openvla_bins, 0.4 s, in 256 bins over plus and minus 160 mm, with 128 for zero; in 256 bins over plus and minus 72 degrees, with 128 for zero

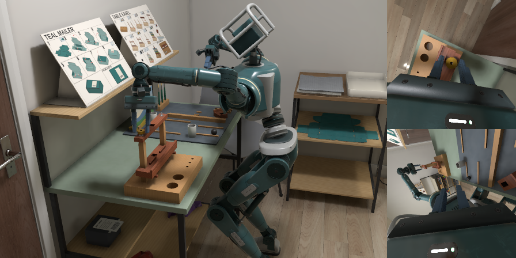R 69 -321 2161, -25 79 -56, 16 60 78, 24. L -189 2 1476, -1 100 5, -99 -2 11, 36. Base. Camera 835, -3 -92 -39

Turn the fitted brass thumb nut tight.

128 128 128 128 128 128 55 128 130 127 157 128 126 82 128 128 128
